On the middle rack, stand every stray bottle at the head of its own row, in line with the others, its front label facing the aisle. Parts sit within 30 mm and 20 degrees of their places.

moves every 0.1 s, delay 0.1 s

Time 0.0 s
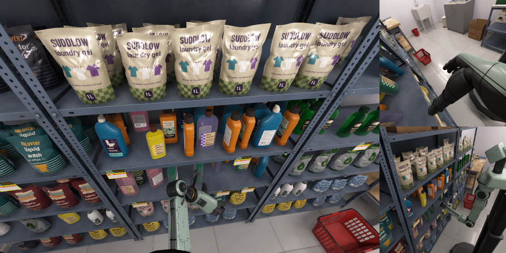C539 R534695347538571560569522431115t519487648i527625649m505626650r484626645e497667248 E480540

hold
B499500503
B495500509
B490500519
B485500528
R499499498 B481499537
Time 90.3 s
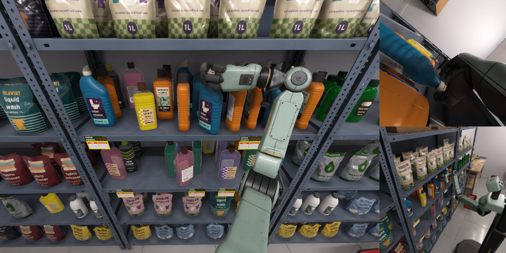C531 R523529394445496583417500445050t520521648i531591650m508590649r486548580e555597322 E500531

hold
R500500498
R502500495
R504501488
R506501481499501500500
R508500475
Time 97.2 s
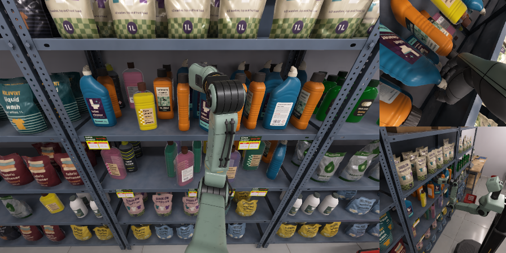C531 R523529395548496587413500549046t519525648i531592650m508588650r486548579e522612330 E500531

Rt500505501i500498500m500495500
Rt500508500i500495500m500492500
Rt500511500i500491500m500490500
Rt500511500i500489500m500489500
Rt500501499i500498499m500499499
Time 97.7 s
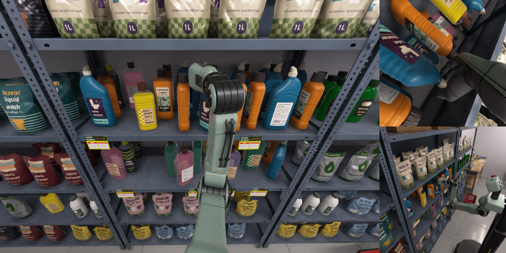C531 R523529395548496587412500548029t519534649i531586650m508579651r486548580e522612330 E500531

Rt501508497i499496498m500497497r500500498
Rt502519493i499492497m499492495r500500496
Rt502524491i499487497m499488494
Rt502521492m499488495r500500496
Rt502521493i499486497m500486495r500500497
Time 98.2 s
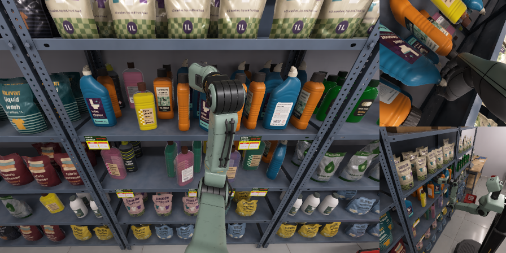C531 R523529395548496587412500548022t520540647i530583649m508578649r487548576e522612330 E500531

Rt501521493r500500497
Rm500486495r500501497
Rt501522492r500501497
hold
Rr500501497
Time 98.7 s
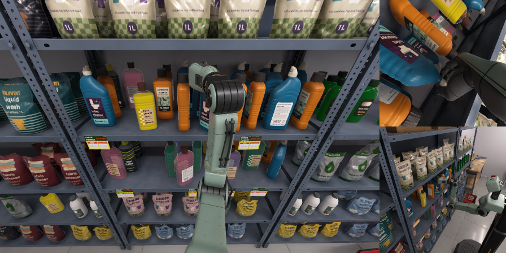C531 R523529395548496587413499548021t520539647i530581649m509577649r486549571e522612330 E500531

hold
hold
R500497500r500502498
R500493500
R500491499
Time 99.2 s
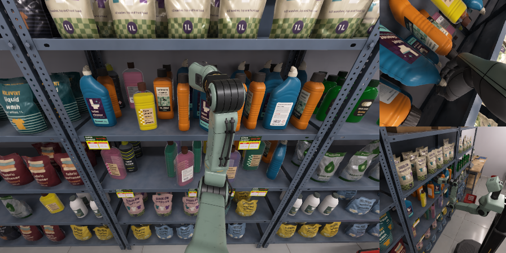C531 R523528396549496587413500549020t521539647i530581649m509576649r486551568e522612330 E500531

R500490498500499499500t498523492
R500491497501497499500
R500494498501495500500
R501495500500493500500
R502496500500491500500
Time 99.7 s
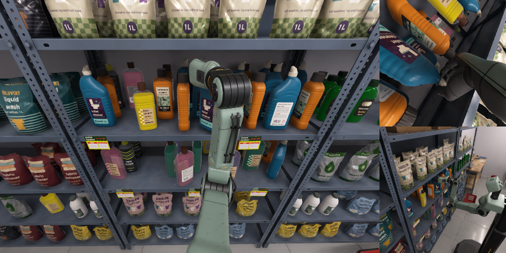C531 R523526396544496590410500544020t522539647i531581649m509576649r486552567e525609330 E500531

R502497500501489500500
R502497500501487500500
R502497501500485500500
R503497501500484500500t497523492i499490498
R503498502501484500500
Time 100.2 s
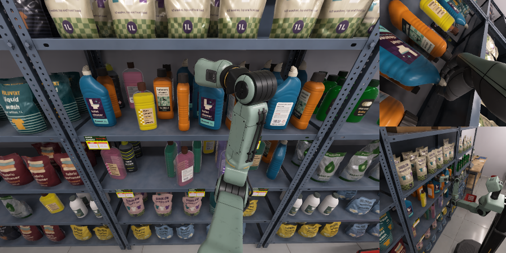C531 R523526397521497598402501521020t522539648i531581649m509576649r486552567e537608327 E500531

R503498502501483500500
R504498503500483500500
R506497503500484500500t496522492
R506498503500486500500
R506498502500488500500
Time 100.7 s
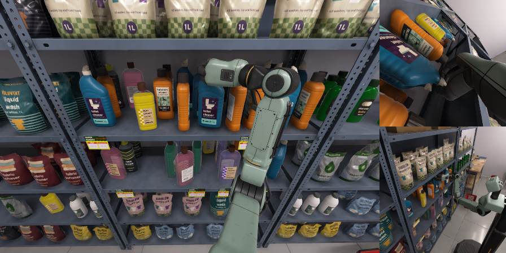C531 R524526399490497599401500490020t521539648i531581650m509576649r486552567e548605323 E500531

R505498502501489500500
R505498502501491500500
R505498501500494500500
R503498500500496500500
R502500500500497500500
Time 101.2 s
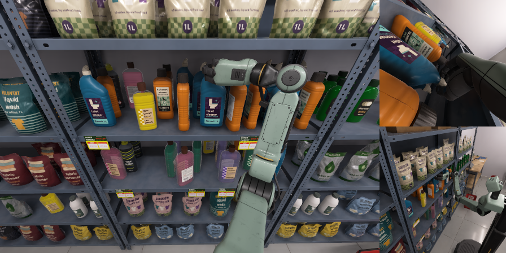C531 R527526401473496596404500473020t521539648i531581650m509576649r486552567e552601322 E500531

R501502500
R500503499
R500504499
R500503498
R500505498t497517494i499492498m499490496
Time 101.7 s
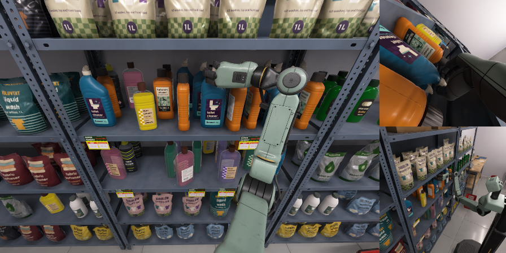C531 R527528401471496596404500471020t521539648i531581650m509576649r486552567e553602322 E500531

R504505500t499506498i500497499m500497499
R507504502t501500500i501501500m501500500
R506504502t501500500m500501500
Rt501500500i501501500m500501500
Rt500499500i500501500
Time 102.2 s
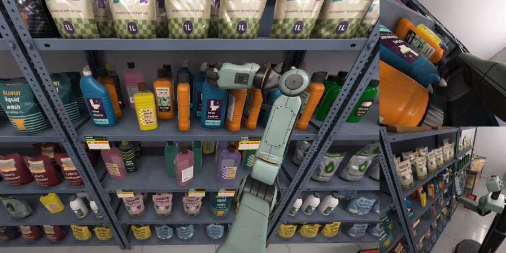C531 R529529401471495596404500471024t521537648i531583650m509578650r486552567e554602321 E500531

Rt500497500i500503500m500502499
Rt499491500i500507500m500508499r500498504
Rt499487501i500511500m500512500r500497507
Rt499488501i500512500m500514500r500497509
Ri500510499m500506500r500499507
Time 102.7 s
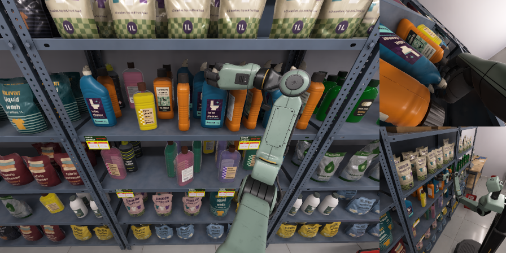C531 R529529401471496596404500471044t520527648i531592650m509588649r487549572e554602321 E500531

Ri500502500m499500500r500500505
Rt500498500i500497500r500500503
Ri500494501r500500502
Ri500495500
Ri500496500
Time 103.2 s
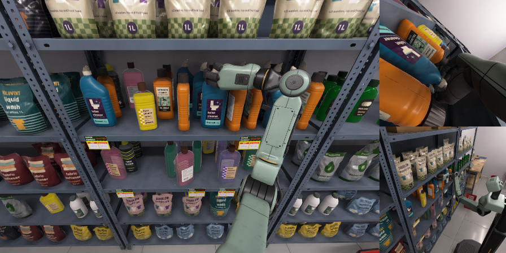C531 R529530401471496596404500471052t520522649i531594650m508591650r486549579e554602321 E500531

hold
Rt500498500i500499500m500501500
R499500500
R498500499
R497500499
R497500499
R498500499
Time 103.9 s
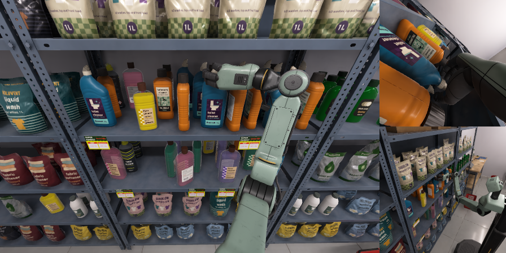C531 R528530401471496596404500471053t519520649i530592650m508592650r486549579e554603321 E500531

hold
hold
R500500497
R500500494
R501500488
R502501482
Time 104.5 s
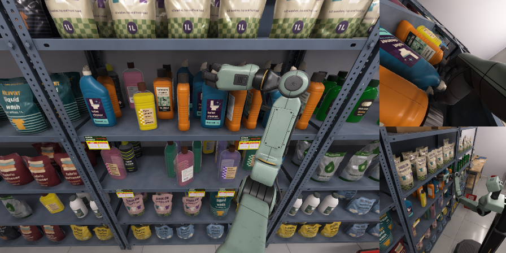C531 R528530399471496596404500471053t519520649i530592650m508592650r486549579e554603321 E500531

R502501476
R502500472
R502499473500500500500
R502499478
R501500486
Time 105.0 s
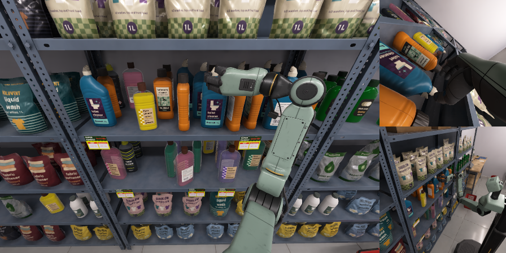C531 R529530386472496596404500472053t519520649i530592650m508592650r486549579e558607316 E500531

R500500492500500500500
hold
hold
hold
R498502499
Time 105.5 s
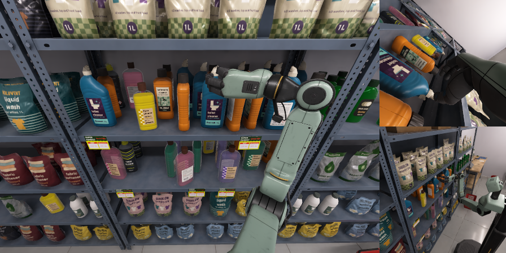C531 R530530382472496596404500472053t519520649i530592650m508592650r486549579e559608314 E500531

R494505498500499500500
R486511495500498500500
R479517492500498500500
R471523490501497500500
R465528488501495501500
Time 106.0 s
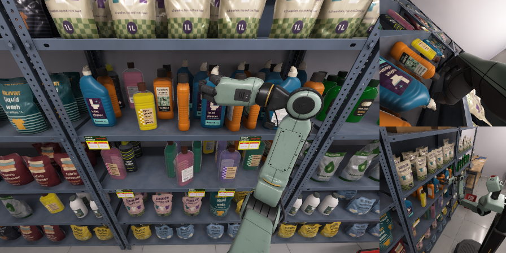C531 R522536379470496595405500470053t519520649i530592650m508592650r486549579e556614314 E500531

R462531487501495501500
R462532486501495500500
R462532486502495500500
R462531487502494501500
R462531488502494501500
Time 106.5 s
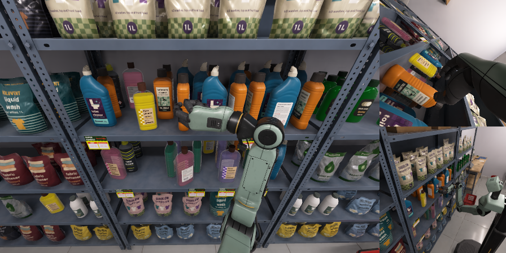C531 R501553371462492592408500462053t519520649i530592650m508592650r486549579e541633309 E500531

R462532488502495501500
R462532488502495501500
R461532489503494501500
R461532492503494501500
R461532494502495501500
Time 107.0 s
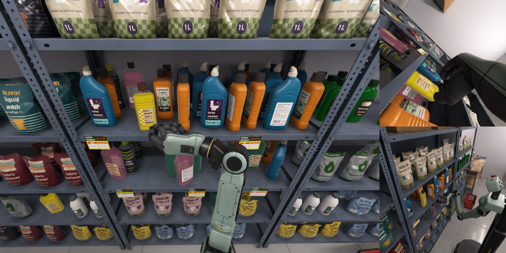C531 R479571365453487587412500453053t519520649i530592650m508592650r486549579e523650297 E500531

R460532496502495501500
R460532498502494502500
R461532501502494502500
R461532503503494502500
R460532506503494501500
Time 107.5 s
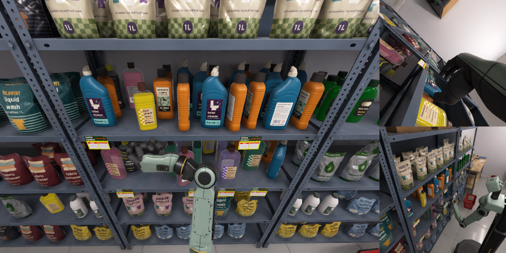C531 R456589364445481581417500444053t519520649i530592650m508592650r486549579e508661282 E500531

R460532508502494501500
R461531509502495502500
R463529510502495502500
R468524509502495501500
R475519508501497501500
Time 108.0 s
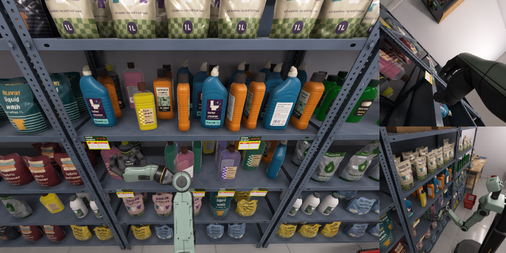C531 R434606368438475574423500436053t520520649i530592650m508592650r486549579e500665275 E500531

R485512506500498500500
R493505504500499500500
R497501502
hold
hold
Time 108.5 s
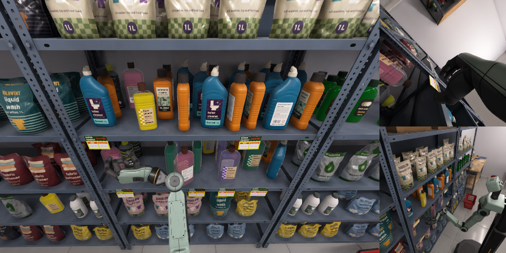C531 R427610370436474573425500434053t520520649i530592650m508592650r486549579e498664275 E500531

hold
R500500499 B501500500
R500500498 B502500500
R500500496 B504500500
R500500494 B506500500
R500500493 B507500500
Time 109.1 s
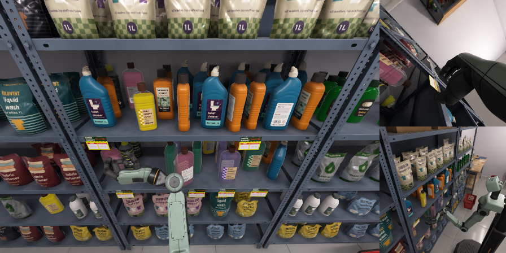C531 R428610369436474573425500434053t520520649i530592650m508592650r486549579e498665274 E500531

R500500492 B509500500
R500500490 B510500500
R500500489 B511500500
R500500488 B512500500
R500500487 B514500500
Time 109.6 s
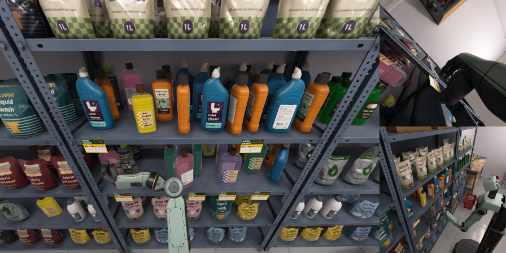C531 R428610363436474573425500434053t520520649i530592650m508592650r486549579e498666269 E500531

R500500486 B514500500
R500501486 B515500500
R500500485 B515500501
R500500484 B516500501
R500500484 B516500500
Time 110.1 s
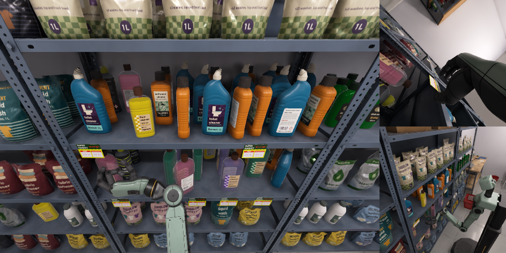C531 R428610355436474573425500434053t520520649i530592650m508592650r486549579e499668263 E500531

R500500485 B516500500
R500500485 B516500500
R500499484 B515500500
R500500485 B515500500
R500500486 B514500500
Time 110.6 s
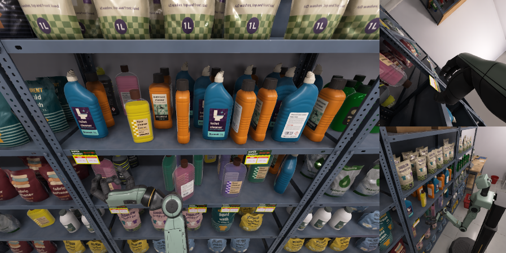C531 R428610346436474573425500434053t520520649i530592650m508592650r486549579e500669255 E500531

R500500487 B514500500
R500500488 B513500500
R500500489 B511500500
R500500490 B510500500
R500499490 B509500500
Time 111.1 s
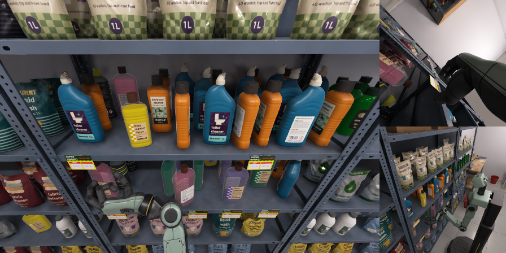C531 R428610340436474573425500434053t520520649i530592650m508592650r486549579e501670249 E500531

R500500492 B507500500
R500500494 B506500500
R500499496 B505500500
R500500498
hold
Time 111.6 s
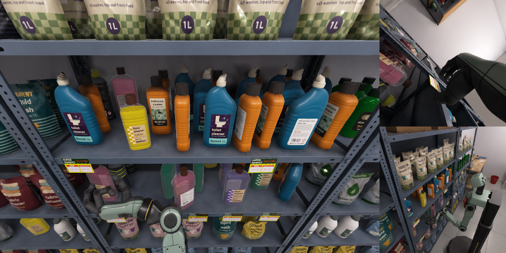C531 R428610336436474573425500434053t520520649i530592650m508592650r486549579e501671246 E500531

hold
R500500499
hold
hold
hold
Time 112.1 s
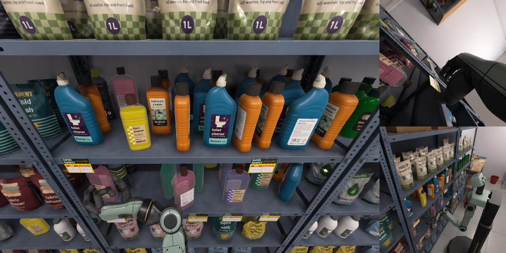C531 R428610336436474573425500434053t520520649i530592650m508592650r486549579e501671246 E500531

R498501502
R494504506
R488508513500499500500
R482512520500498500500
R477515526501498500500
R474518529501498500500
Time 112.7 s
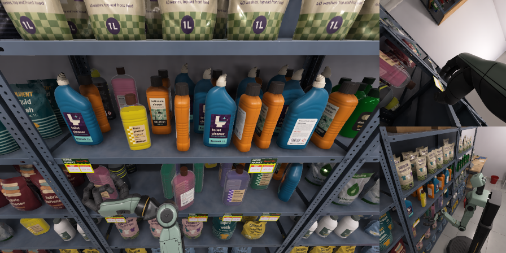C531 R422614342435474572426500433053t520520649i530592650m508592650r486549579e500670250 E500531

R475517527500498500500
R480514522500498500500
R487509515
R493504508
R497501503
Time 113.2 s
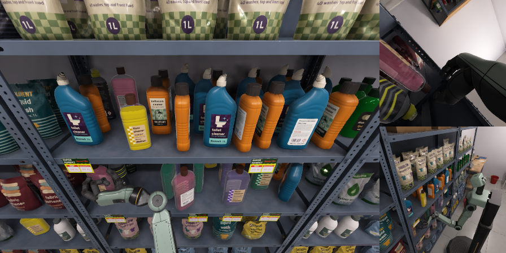C531 R411622355433472569428500430053t520520649i530592650m508592650r486549579e496668261 E500531

hold
R500500500
hold
hold
R499501502
R497501504
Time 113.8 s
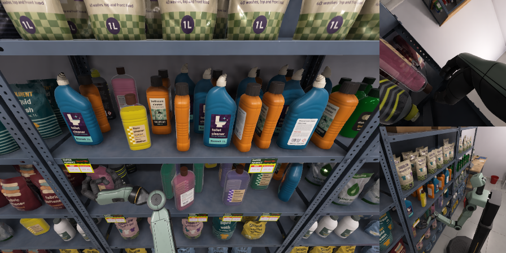C531 R410622356433473569428500430053t520520649i530592650m508592650r486549579e495668262 E500531

R492502509500499501500
R488503515
R485503520
R483500522500499500500t500502500i500498500m500499500
R484497519t500506500i500495500m500495500
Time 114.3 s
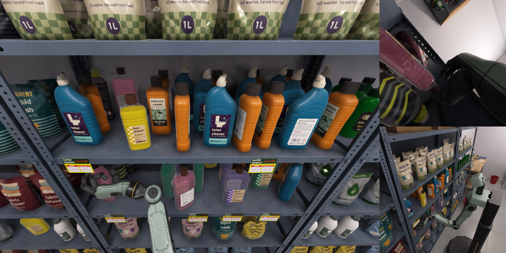C531 R403623363432472568429500430053t520520649i530592650m508592650r486549579e492666268 E500531

R487496515500499499500t500509500i500492500m500492500
R492497510t500511500i500490500m500490500
R496497505t500511500i500489500m500489500
R498498502t500510500i500489500m500490500
Rt500503498i500499499m500500499r500500499
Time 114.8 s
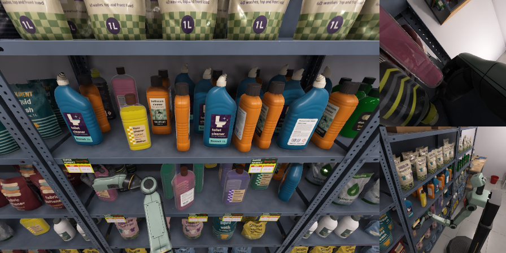C531 R398621369431472567430500429028t520533649i531580650m508579650r486549579e488663277 E500531

Rt501514495i499496497m500498497r500500497
Rt502524491i498491496m500493495r500500496
Rt502523492i498488496m500490496
Rt503523492i498486496m500488496r500500497
Rt503522493i499485496r500500497
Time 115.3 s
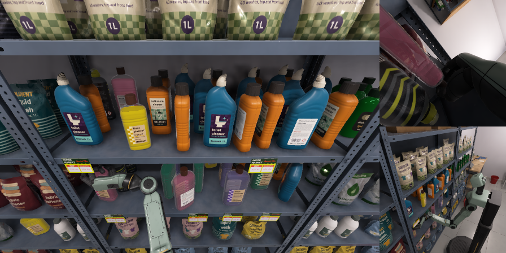C531 R398621369431472567430500429024t520536647i530580649m508579648r487549575e488663277 E500531

R500496500m499488496r500500497
R500493499t503523493r500501497
R501491498
R501490496500499501500t500524492r500501497
R502492493
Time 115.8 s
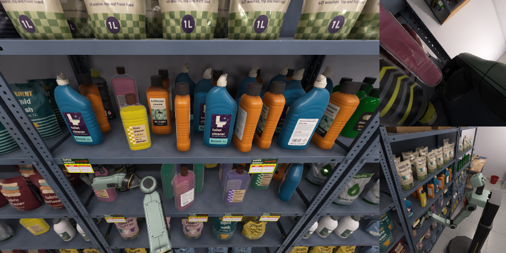C531 R398620369431473567430500429024t522535648i532579649m508578648r486550571e489662277 E500531

R502492492m499490497r500501497
R502495490
R503496487500498501500
R503497484
R504497482500498500500
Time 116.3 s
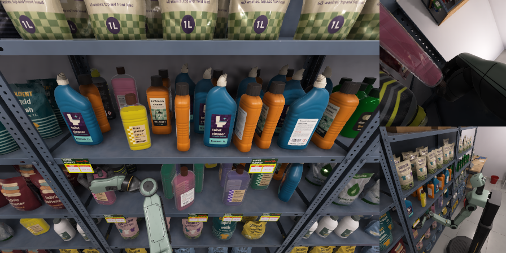C531 R399618363430473566432500427024t522535648i532579649m508578649r486551568e489664274 E500531

R504497480
R505498479501498501500
R505498476501498501500
R505498474500498500500
R505497473
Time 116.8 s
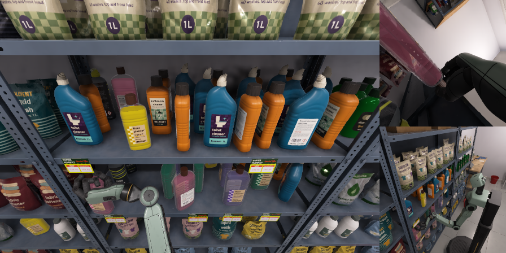C531 R402618351428473564434500425024t522535648i532579649m508578649r486551568e492667266 E500531

R505497475
R505498478500501501500t498524492m500490496r500501500
R504498481500502501500
R502498488500503500500
R500497495501504500500
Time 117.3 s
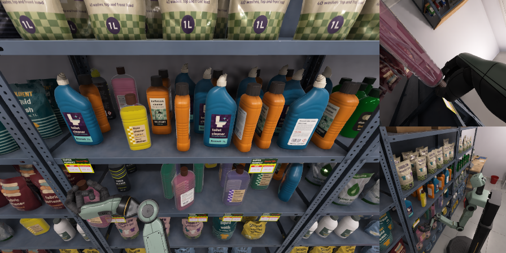C531 R404618339429473565432500426024t521535648i532579649m508578649r486552568e496669255 E500531

R499498504501505501500
R497498512500505501500
R495498518500505500500
R494498521500505500500
R494498523500505500500
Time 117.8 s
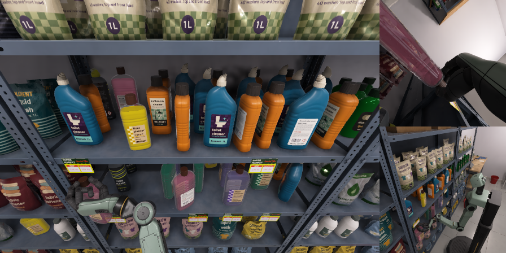C531 R403618345436473571426500433024t521535648i532579649m508578649r486552568e496669254 E500531

R494497524501504500500
R494497524
R495498524500502501500
R495498522
R495498519500502500500
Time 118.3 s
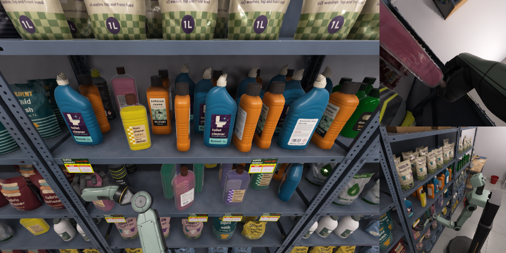C531 R399618358440472575422500437024t521535648i532579649m508578649r486552568e492667263 E500531

R496497518
R496498516500501500500
R497497515500502500500
R497497513
R498497510
